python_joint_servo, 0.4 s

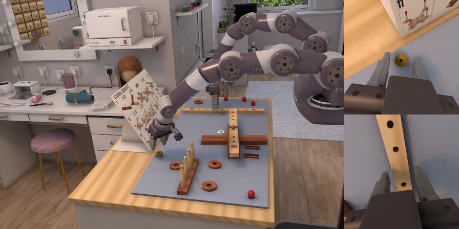R joints 14 53 26 66 0 35 -17, 520 -307 52, 0 0 -100, 5 -100 0, 50. L joints 6 75 7 46 34 36 -70, 689 177 72, 36 -29 -89, -64 -77 0, 45. Torso joints 782. Base. Camera 269 1273 703, 28 -88 -40, -96 -27 -8
right.servo_j([0.253, 0.920, 0.458, 1.150, 0.000, 0.613, -0.300])
right.gripper.move(0.050)
left.servo_j([0.098, 1.318, 0.116, 0.807, 0.586, 0.630, -1.222])
left.gripper.move(0.045)
torso.move(0.782)
base.move(0.000, 0.000, 0.000)

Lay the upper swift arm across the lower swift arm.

right.servo_j([0.248, 0.954, 0.458, 1.128, 0.000, 0.600, -0.294])
base.move(0.000, 0.000, 0.001)
